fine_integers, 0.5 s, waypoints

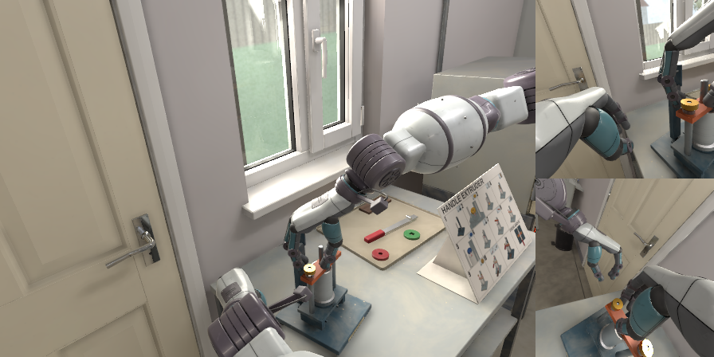R 728 -265 174, 3 1 -100, 98 17 3, 26, tips 21 36 153, 34 83 155, 9 81 155. L 834 -164 116, 0 -48 -88, -79 54 -30, 20, tips 22 -38 153, 30 -78 154, 6 -78 155. Base. Camera 575 329 663, 34 -84 -42, -94 -33 -9
72789,-26493,17429,20091,23931,351,2582,2121,3559,15333,3390,8306,15539,927,8057,15467,83368,-16376,11579,12494,-25607,6563,1958,2155,-3791,15331,2968,-7765,15422,578,-7812,15467,0,0,0

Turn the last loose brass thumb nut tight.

73209,-24183,17318,16969,26261,337,2646,2126,3342,15333,3289,7827,15366,926,8150,15468,83344,-16413,11609,12495,-25614,6561,1958,2160,-3765,15269,2966,-7843,15447,500,-7845,15433,2,-12,0
